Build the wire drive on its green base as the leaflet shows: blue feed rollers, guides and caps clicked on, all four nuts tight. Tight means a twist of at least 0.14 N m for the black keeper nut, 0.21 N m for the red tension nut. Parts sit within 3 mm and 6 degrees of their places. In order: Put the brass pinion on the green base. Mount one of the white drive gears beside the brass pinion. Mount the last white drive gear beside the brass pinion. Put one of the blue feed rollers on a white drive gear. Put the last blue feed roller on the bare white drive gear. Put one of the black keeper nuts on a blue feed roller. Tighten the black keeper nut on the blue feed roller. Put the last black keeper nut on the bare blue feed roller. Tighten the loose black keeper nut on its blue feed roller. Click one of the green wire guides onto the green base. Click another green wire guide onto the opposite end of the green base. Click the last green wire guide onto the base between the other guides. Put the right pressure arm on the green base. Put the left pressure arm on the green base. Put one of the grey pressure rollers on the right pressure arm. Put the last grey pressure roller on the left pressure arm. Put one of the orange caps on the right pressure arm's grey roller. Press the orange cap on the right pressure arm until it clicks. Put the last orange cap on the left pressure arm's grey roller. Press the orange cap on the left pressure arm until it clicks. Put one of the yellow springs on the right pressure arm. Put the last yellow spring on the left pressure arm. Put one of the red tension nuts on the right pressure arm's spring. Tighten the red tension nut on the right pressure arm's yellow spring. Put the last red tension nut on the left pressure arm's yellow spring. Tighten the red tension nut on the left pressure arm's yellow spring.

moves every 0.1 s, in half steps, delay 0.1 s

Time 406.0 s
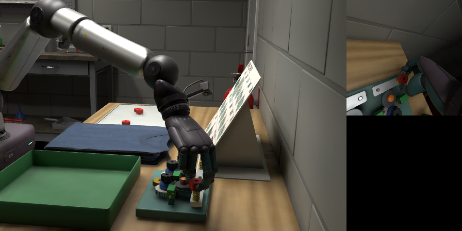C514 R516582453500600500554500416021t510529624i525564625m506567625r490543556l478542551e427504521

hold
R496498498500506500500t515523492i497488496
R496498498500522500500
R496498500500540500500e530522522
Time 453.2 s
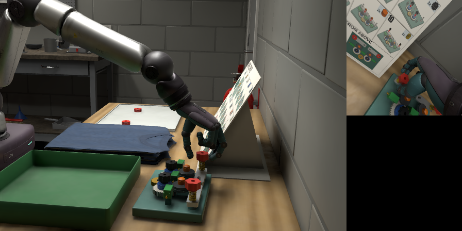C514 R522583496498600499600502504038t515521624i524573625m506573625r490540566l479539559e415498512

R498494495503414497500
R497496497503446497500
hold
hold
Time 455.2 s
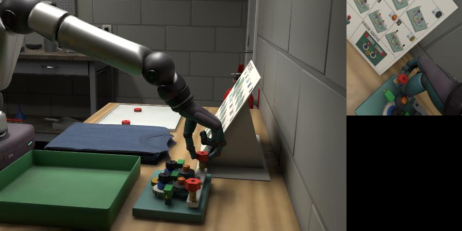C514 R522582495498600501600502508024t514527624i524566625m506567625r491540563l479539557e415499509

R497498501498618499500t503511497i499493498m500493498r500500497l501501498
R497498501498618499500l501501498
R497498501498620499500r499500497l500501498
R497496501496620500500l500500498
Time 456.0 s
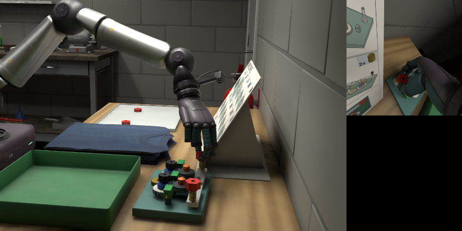C514 R522582495500600501528501404023t515527624i524565625m507566625r490541557l479540552e433505555

R497498501499538502500
Rt502511498m499494498r499501499
R497498501500504500500t502507499i499495499m499496498r500501499
Rm500495498
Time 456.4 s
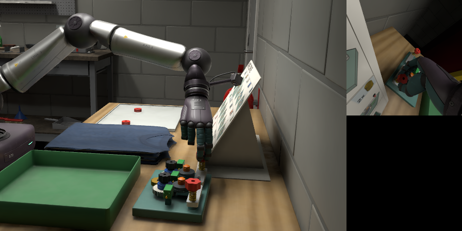C514 R522582495500600500498500400023t515528624i524565625m506566625r490542557l478541551e439513556

Rt501509498i499494499r500501499
Rt501506499i499495499m500496499
R497498501500496500500t500501500i500499500m500499500r499500500
R497498501500488500500t500498500i500501500m499501500r500499500
R497498501500468500500t500496500i500504500m500504500
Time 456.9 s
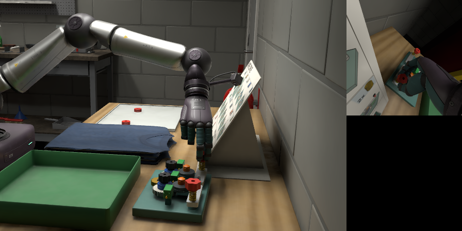C514 R522582495500600500498500400025t515527624i524566626m506567625r490543556l478541551e439513556

R498498499500446500500t500494500i500507500m500506500r500500501l500500501e464452488
R498498499500418500500t500494500i499507499m500507500r500499502l500499503
R497498497500398500500i499504500m500503500r500499506
R496498498500384500500r500499504l501498505
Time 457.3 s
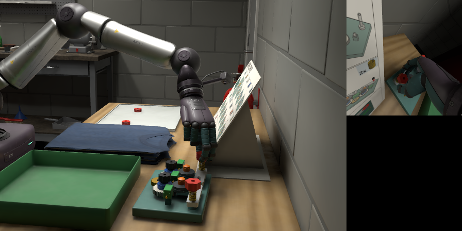C514 R522582495499600500532500405038t515521624i524574625m506574625r490541558l478541553e433506555

R496500498501380498500i500499500r500499503l500499504
R496498498501380498500r500500502l500500503
R497498497501380498500r500500502l500500503
R497494497501378498500r500500502
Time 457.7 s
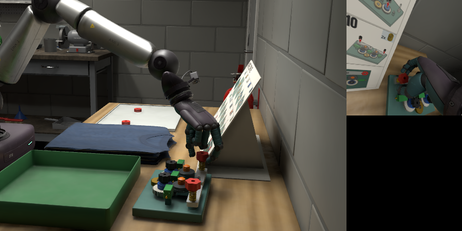C514 R522583496498600500585502447038t515520624i524573625m506574625r490540562l478540557e423495539

R497494497502378496500r500500502
R498492495503378497500r500500502l501500501
R500490496504382495500r500500502
R499492493504394495500
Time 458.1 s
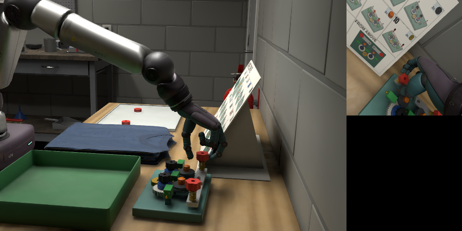C514 R522582496498600499599502515038t515520624i524573625m506574625r490540565l479539559e415498511

R498494495503414497500
R495498496503446499500
hold
hold
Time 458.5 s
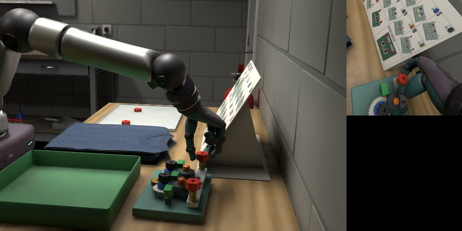C514 R522582495500600499582501558038t515520624i524573625m506574625r490540566l479539559e417511496

hold
hold
R499498502t500505500i500495500m501495500
hold
R499498502501502498500i500495500m500495500
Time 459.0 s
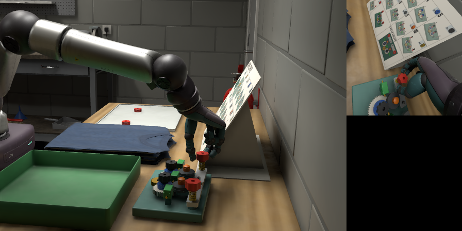C514 R522582495500600500581500559037t515521624i524572625m506573625r490540566l479539559e417512495

R499498502501504498500t500504500i500495500m500495500
R497498501500508500500t500504500i500495500m500495500
R498498499500514500500i500497500m500495500
R498498499500528500500t500502499m500498499
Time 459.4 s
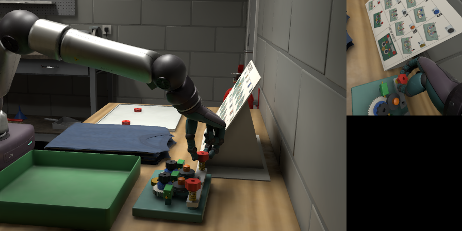C514 R522582495500600500582500557026t515525624i524567626m506567626r490540566l479539559e417511496

R497498501500546500500t501507498i499496499m500496498r500500499l500500498
R497500501500574500500t502512497i499494498m499494497r500500497
R497500503500596500500t502512497l501500497
R497500503498612499500t502513497i499494498m499493498r500500497
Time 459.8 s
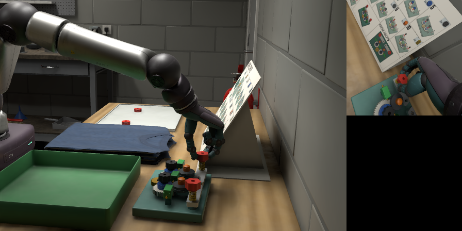C514 R522582495499600501593500536025t515526624i524565626m507566625r490540564l479539558e415505500

R497500501498618499500m500493498r500500497l501501498
R497498501498618499500l500500498
R497498501500616500500r500500497l500500498
R497498501498618499500
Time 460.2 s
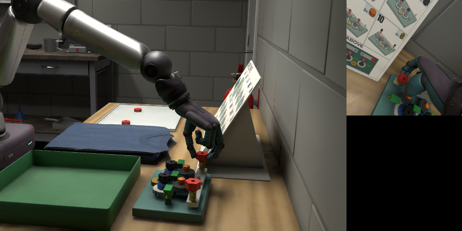C514 R522582495499600501596501471024t514527624i524565625m506566625r490540561l479540555e417494524

R497498501497618501500r500501497l500501498
R499496502496620500500
R499496502497620501500
R499498502497610501500i499493498r500501498l500501498
